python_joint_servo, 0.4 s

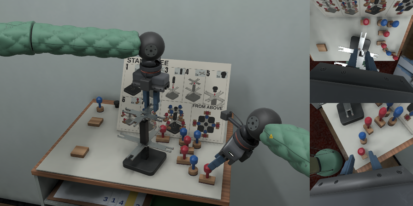R joints 79 63 -82 111 -75 61 -37, 743 -248 100, 11 56 -82, 98 -19 0, 43. L joints 106 24 -103 90 104 -84 59, 823 -5 201, 0 0 -100, -9 -100 0, 23. Torso joints 596. Camera -49 -377 726, 81 34 -48, 37 -93 -1
right.servo_j([1.382, 1.096, -1.435, 1.931, -1.315, 1.056, -0.650])
right.gripper.move(0.043)
left.servo_j([1.845, 0.419, -1.789, 1.578, 1.813, -1.462, 1.033])
left.gripper.move(0.023)
torso.move(0.596)

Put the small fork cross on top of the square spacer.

left.servo_j([1.833, 0.418, -1.792, 1.579, 1.804, -1.455, 1.034])
left.gripper.move(0.000)
